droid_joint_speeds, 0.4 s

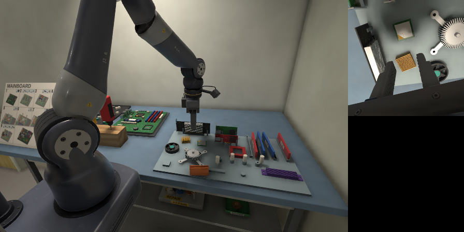R joints 33 35 95 1 51 49, 416 -225 101, 0 1 -100, -99 -13 0, 36. Torso joints 539. Base. Camera -183 -334 424, 86 28 -42, 27 -96 -7

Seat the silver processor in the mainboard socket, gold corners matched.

[0.16, 0.31, -0.06, -0.01, -0.25, -0.13, 0.67, 0.000, 0.000, 0.000, 0.000]
